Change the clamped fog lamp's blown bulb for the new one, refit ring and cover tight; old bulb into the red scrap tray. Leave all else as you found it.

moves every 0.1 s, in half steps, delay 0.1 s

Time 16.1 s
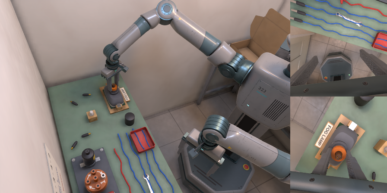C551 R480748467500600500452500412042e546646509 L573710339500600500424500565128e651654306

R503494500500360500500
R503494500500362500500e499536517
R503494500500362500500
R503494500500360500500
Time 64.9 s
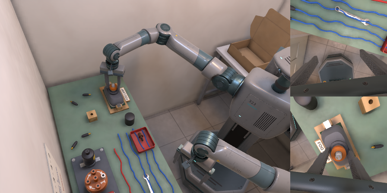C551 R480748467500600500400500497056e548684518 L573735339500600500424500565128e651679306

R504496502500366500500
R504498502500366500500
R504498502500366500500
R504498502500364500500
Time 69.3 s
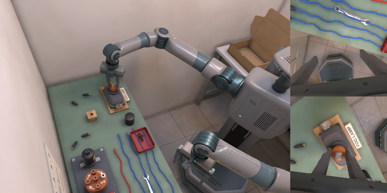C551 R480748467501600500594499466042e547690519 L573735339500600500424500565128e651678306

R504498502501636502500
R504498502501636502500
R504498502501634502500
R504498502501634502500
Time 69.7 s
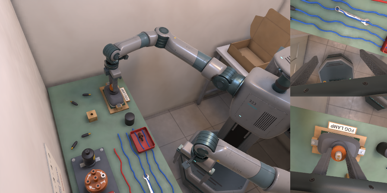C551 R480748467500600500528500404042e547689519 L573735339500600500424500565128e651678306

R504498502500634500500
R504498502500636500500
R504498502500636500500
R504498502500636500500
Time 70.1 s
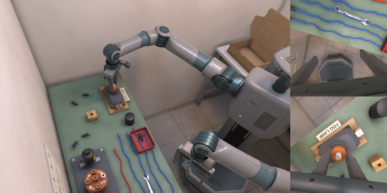C551 R480748467500600500448500415042e547687519 L573735339500600500424500565128e651678306

R504498502500634500500
R504498502500634500500
R504498502500636500500
R504498502500632500500
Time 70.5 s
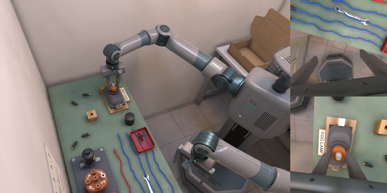C551 R480748467500600500402500481042e548684518 L573735339500600500424500565128e651678306

R504498502500610500500
R504498502500580500500
R504498502500546500500
hold
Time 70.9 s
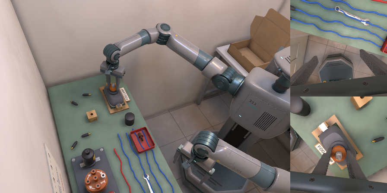C551 R480748467500600500408500539042e548682518 L573735339500600500424500565128e651678306

hold
hold
R504498502500500500514
hold
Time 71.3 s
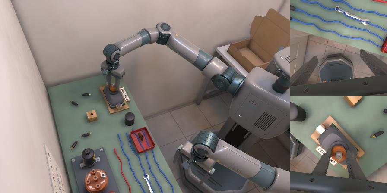C551 R480748467500600500412500547042e548682518 L573735339500600500424500565128e651678306

hold
hold
R506496500500496500500
R506496500500482500500
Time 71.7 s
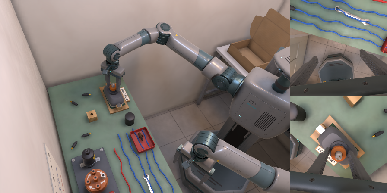C551 R480748467500600500412500547056e548682518 L573735339500600500424500565128e651678306

R504496502500464500500
R504498502500432500500
R503498500500404500500
R504498502500382500500
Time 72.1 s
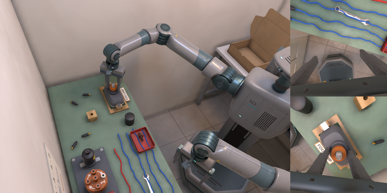C551 R480748467500600500401500512056e548684518 L573735339500600500424500565128e651678306

R504496502500374500500
R504496502500372500500
R504496502500370500500
R504496502500370500500
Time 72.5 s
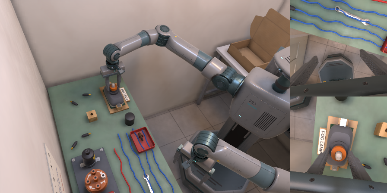C551 R480748467500600500421500439056e547686519 L573735339500600500424500565128e651678306

R504496502500370500500
R504496502500374500500
R504496502500380500500
R504496502500402500500
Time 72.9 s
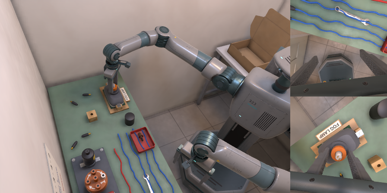C551 R480748467500600499487500401056e547688519 L573735339500600500424500565128e651678306

R504498502501430502500
R504498502501460502500
R506498500500484500460
R506496500500496500460
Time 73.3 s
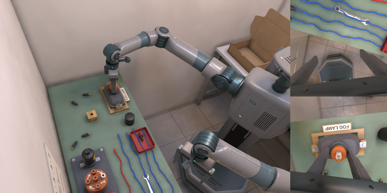C551 R480748467500600500519500402055e547689519 L573735339500600500424500565128e651678306

R504496502500500500460
R504496502500500500490
R504496502500502500490
R504496502500514500490
R504496502500532500500
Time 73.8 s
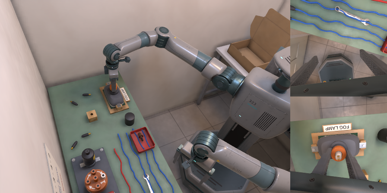C551 R480748467500600500517500402043e547689519 L573735339500600500424500565128e651678306

R504496502500560500500
R504498502500584500500
R504498502500600500500
R504498502500606500500
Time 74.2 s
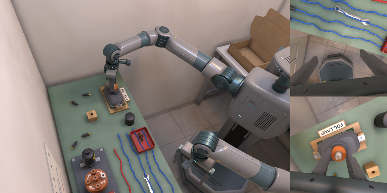C551 R480748467500600500473500404043e547687519 L573735339500600500424500565128e651678306

R504498502500608500500
R504498502500610500500
R504498502500610500500
R504498502500610500500
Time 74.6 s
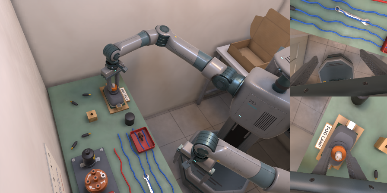C551 R480748467500600500419500442043e548686518 L573735339500600500424500565128e651678306

R504498502500610500500
R504498502500610500500e499494496
R504498502500608500500
R504498502501606502500
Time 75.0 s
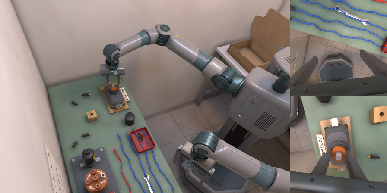C551 R480748467500600500400500503044e548685518 L573736339500600500424500565128e651679306

R504498502500588500500
R504498502501564502500
R504498502500536500490
R504498502500520500490
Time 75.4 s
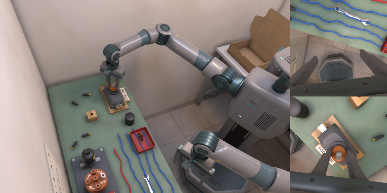C551 R480748467500600500410500543044e548683518 L573735339500600500424500565128e651679306

R504498502500508500490
hold
hold
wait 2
R504498502500504500515
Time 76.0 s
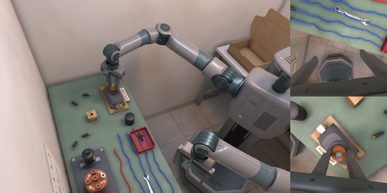C551 R480748467501600500411500545043e548683518 L573735339500600500424500565128e651679306

hold
hold
hold
R504490502
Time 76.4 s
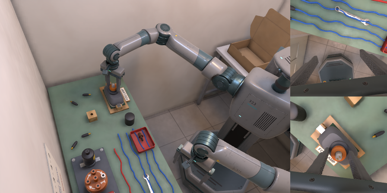C551 R480749467501600500412501547058e548683518 L573735339500600500424500565128e651679306

R504482502
R504464499
R504444499
R511430491501496502522
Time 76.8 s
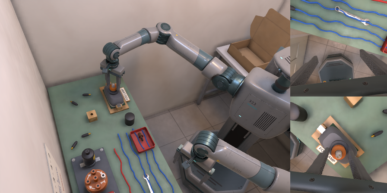C551 R480744467501600500412501547058e548680517 L573735339500600500424500565128e651679306

R520426475500488503500
R536444450500478500500
R550466426500466500500
R559494409500456500500
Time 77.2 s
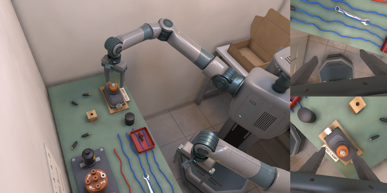C551 R483734461500600500408500539080e549674516 L573735339500600500424500565128e651679306

R564518397500450500500
R567540394499448498500
R566558396499446498500
R564566403499448498500
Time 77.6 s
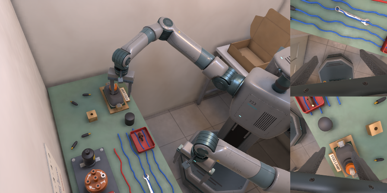C551 R494738443500600501400500510080e548669510 L573735339500600500424500565128e651679306

R558564411497452500500
R548554427497462500500
R535538446497472500500
R522522468497482500500
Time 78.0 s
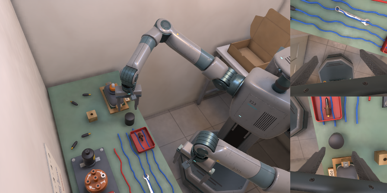C551 R503749428500600501402500482080e544667502 L573735339500600500424500565128e651679306

hold
hold
hold
R506510500499500498496
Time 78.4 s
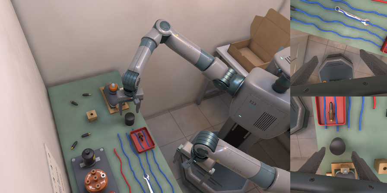C551 R505751425500600500403500476080e543666500 L573735339500600500424500565128e651678306

R509524498
R510548497
R509564495
R507572496
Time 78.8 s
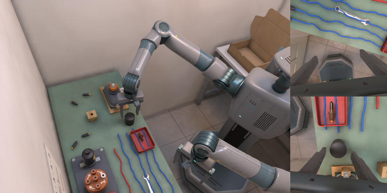C551 R506757425501600500403501476076e542668499 L573735339500600500424500565128e651679306

R506566498
R506548500
R504530502
hold
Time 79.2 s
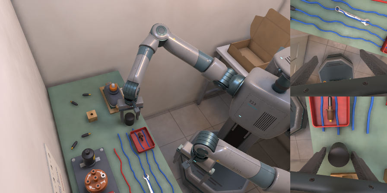C551 R506768424501600500403501477076e540671497 L573736339500600500424500565128e651679306

R503504500
hold
R503498500500500500460
R503496500500500500460
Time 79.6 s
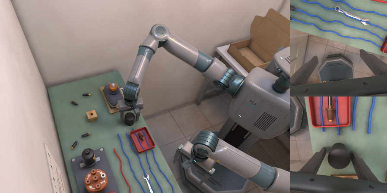C551 R506769424501600500403501477068e540672497 L573735339500600500424500565128e651679306

R503496500500500500460
R503496500500500500490
R503498500500500500490
R503498500500500500490
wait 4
R501486502
R500472506
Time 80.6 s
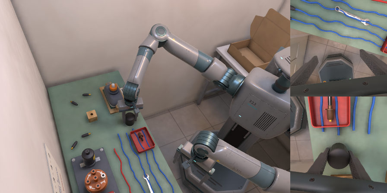C551 R506769424501600500403501477055e540672497 L573735339500600500424500565128e651679306

R495448515498504501500e510498521
R487426527500506500500e514498528
R477404541500510500500
R468392554501512502500
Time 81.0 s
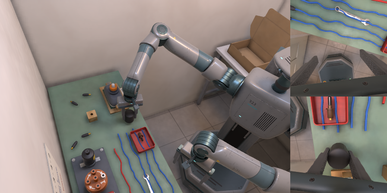C551 R505760427501600499402501479055e542672503 L573735339500600500424500565128e651679306

R460390566501514502500
R455394576503514500500
R451402584503514500500
R448416593503514500500
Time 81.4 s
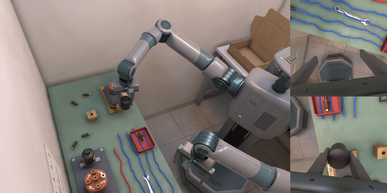C551 R497741439501600499401500487055e547671510 L573735339500600500424500565128e651679306

R441434601503514500500
R438456606503514500500
R440482599503512500500
R450506586501510502500
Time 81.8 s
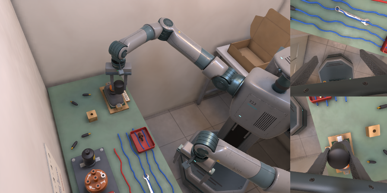C551 R488731454501600499400501494055e549672514 L573735339500600500424500565128e651679306

R466524561501508502500
R479534540
R490532519
R498524507e496518501
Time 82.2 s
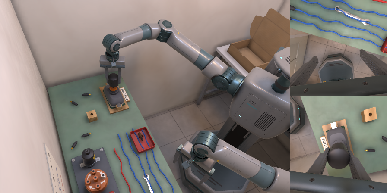C551 R480735466501600499400501499055e548678517 L573735339500600500424500565128e651679306

R504514502e493514498
hold
hold
hold
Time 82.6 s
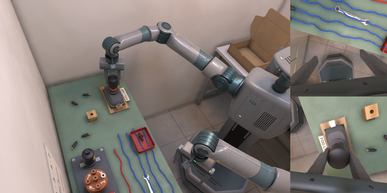C551 R480738467501600499400501499055e548680517 L573735339500600500424500565128e651679306

R503496500
hold
R503498500501500502500
R504504502
R504512502
R503522500
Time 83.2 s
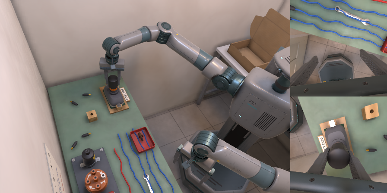C551 R479739467500600500400500499055e548680517 L573735339500600500424500565128e651679306

R503530500
R504536502
R504534502
R504530502
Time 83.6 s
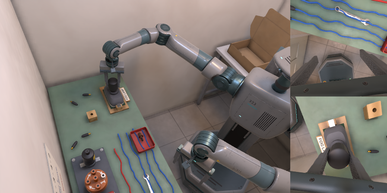C551 R479745467500600500400500499055e548683518 L573735339500600500424500565128e651679306

R503526500
R506524500
R504530502
R504534502
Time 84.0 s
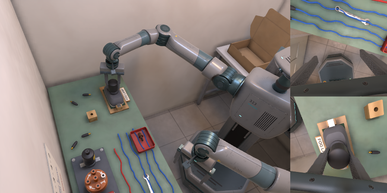C551 R479747467500600500400500499055e547685518 L573735339500600500424500565128e651679306

hold
hold
R504530502
R506522500
R506512500
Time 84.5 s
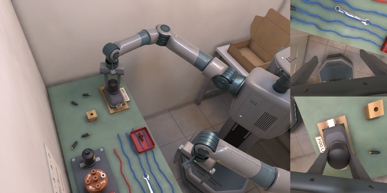C551 R479747467500600500400500499055e547685517 L573735339500600500424500565128e651679307

R506500500
R506494500
R506490500
R506488500
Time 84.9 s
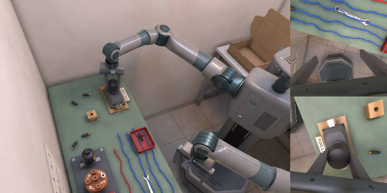C551 R479747467500600500400500500055e547685518 L573736339500600500424500565128e651679307

hold
hold
hold
hold
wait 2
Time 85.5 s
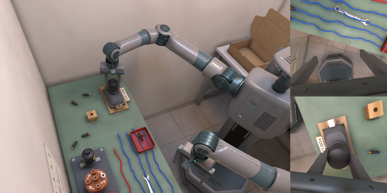C551 R479746467500600500400500499055e548684518 L573735339500600500424500565128e651678306

R504496502498500501500
R504498502
R504502502
R504506502
R504510502
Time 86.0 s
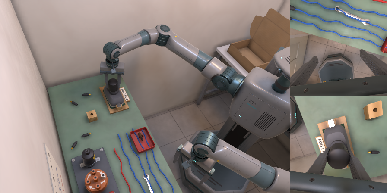C551 R479746467500600499400500499055e548686519 L573735339500600500424500565128e651679306

R504510502
R504506502
hold
hold
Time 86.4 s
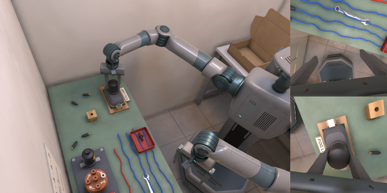C551 R479748467500600499400500499055e548687519 L573735339500600500424500565128e651679306

hold
R503502500
R503506500
R503512500
R503518500
R503522500
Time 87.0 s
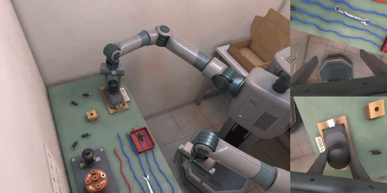C551 R479748467500600499400500499055e547687519 L573735339500600500424500565128e651679306

R504526502
hold
hold
R501524502
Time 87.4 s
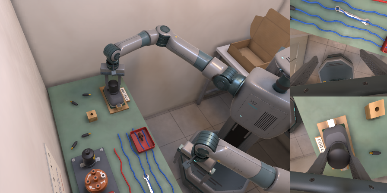C551 R480748467500600499400500499055e547687519 L573735339500600500424500565128e651679307

hold
hold
R501516502
R501508502
R501500502
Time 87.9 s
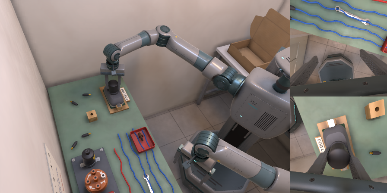C551 R480748467500600499400500499055e547687518 L573736339500600500424500565128e651679307

R503492500
hold
hold
hold
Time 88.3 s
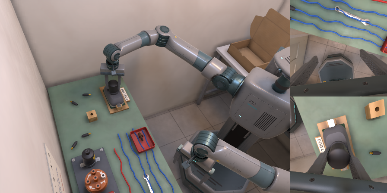C551 R480748467500600499400500499055e548687519 L573735339500600500424500565128e651679306

hold
R503492500500500500530
hold
hold
hold
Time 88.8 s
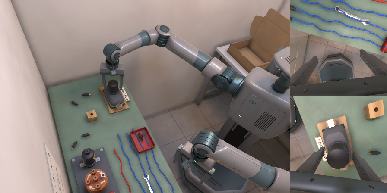C551 R479747466500600499400500499085e547686518 L573735339500600500424500565128e651678306

R504496502
R504488502
R504476502
R504456502
R504440502
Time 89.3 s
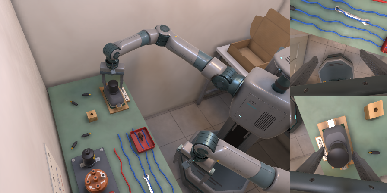C551 R479746466500600499400500499085e548685518 L573735339500600500424500565128e651679306

R507420499
R513410494
R524406485
R533408474
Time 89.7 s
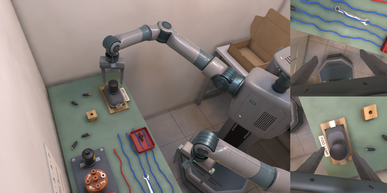C551 R480734466500600499400500499085e549677517 L573735339500600500424500565128e651679306

R541416465
R545428461
R538448467
R530466477
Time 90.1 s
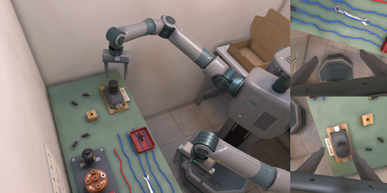C551 R486719461500600500400500499085e551668514 L573735339500600500424500565128e651679306

R516480488
hold
hold
hold
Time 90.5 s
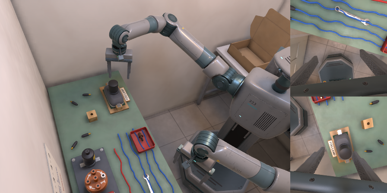C551 R489715457500600500400500499085e552664514 L573735339500600500424500565128e651679306

hold
hold
hold
hold
